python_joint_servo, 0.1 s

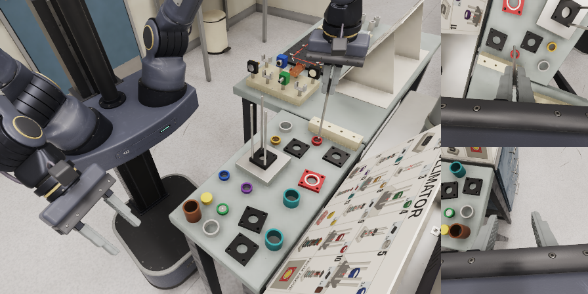R joints -16 14 -23 117 22 13 129, 510 -216 177, 60 22 -77, 35 -94 0, 48. L joints -7 35 -17 64 -11 80 109, 561 305 224, 0 0 -100, -91 -41 0, 5. Torso joints 584. Base. Camera 834 -220 630, -56 41 -72, 67 74 -9
right.servo_j([-0.279, 0.241, -0.397, 2.047, 0.380, 0.232, 2.249])
right.gripper.move(0.048)
left.servo_j([-0.117, 0.612, -0.294, 1.113, -0.187, 1.397, 1.899])
left.gripper.move(0.005)
torso.move(0.584)
base.move(0.000, 0.000, 0.000)

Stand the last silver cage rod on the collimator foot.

right.servo_j([-0.283, 0.240, -0.400, 2.046, 0.377, 0.234, 2.253])
left.servo_j([-0.226, 0.545, -0.293, 1.265, -0.208, 1.348, 2.161])
left.gripper.move(0.002)
